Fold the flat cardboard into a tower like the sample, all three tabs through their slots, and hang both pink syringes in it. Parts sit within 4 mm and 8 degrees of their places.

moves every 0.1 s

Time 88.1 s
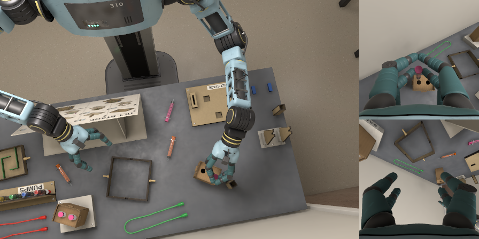C577 R424760284546582467559500581084t519450631i519550631m481550631r481450631e331697334 L521766265471558424407500536000t518504630i519491631m481485631r481513631e535753381

L503529513
L502527510
L501522506
L500519503
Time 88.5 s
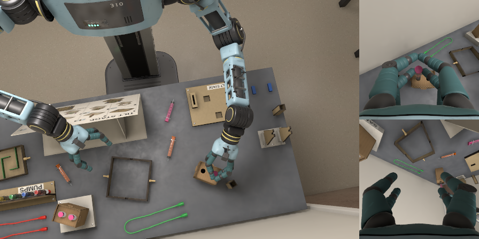C577 R424760284546582466559500581084t519450631i519550631m481550631r481450631e331697334 L522774268470557423407500536000t518504630i519491631m481485631r481513631e534755386

L500515502
L500511501
L500507501
hold
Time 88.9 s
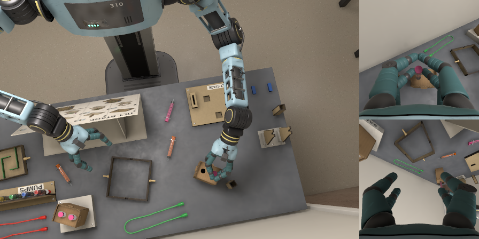C577 R424760284546582467559500581084t519450631i519550631m481550631r481450631e331697334 L522778268471557423407500536000t518504630i519491631m481485631r481513631e533756386

hold
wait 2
L500504501
L500509501
L500517501
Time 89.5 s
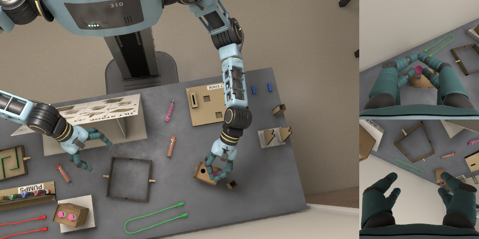C577 R424760284546582466559500581084t519450631i519550631m481550631r481450631e331697334 L522779268471557423407500536000t518504630i519491631m481485631r481513631e532756386

L500523501
L500527502
L500528502
L500525502
